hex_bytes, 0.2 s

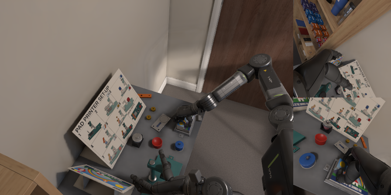R 154 1056 672, -7 98 -16, -92 0 39, 18, tips 17 23 107, 17 68 108, 6 45 63, -10 43 56, -22 42 51. L -16 704 296, -52 23 82, 75 -32 57, 96, tips 15 12 123, 21 -106 124, 4 -106 125, -13 -107 122, -28 -104 102. Base. Camera 1903, -2 77 63, 100 3 0

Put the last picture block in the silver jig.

7FF80981A800800800F74800800800800800800800800800800800800800800800800800800800800800000800800800800800800800800800800800800800800800800800800
